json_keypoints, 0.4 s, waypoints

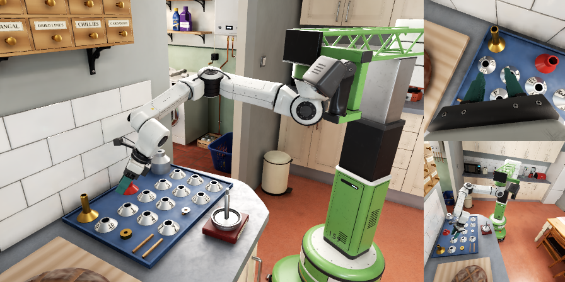R 949 -206 146, 48 -25 -84, -45 -89 0, 44. Base. Camera 1120 692 689, -46 -79 -40, -87 50 1
{"arm": {"points": [890.3, -176.2, 246.8, 962.9, -177.6, 146.1, 934.1, -234.5, 146.3]}, "base": [0.0, 0.0, 0.000]}

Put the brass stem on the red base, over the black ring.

{"arm": {"points": [994.6, -258.6, 239.3, 1066.7, -249.5, 138.6, 1046.3, -309.9, 138.8]}, "base": [0.1, 0.1, 0.000]}
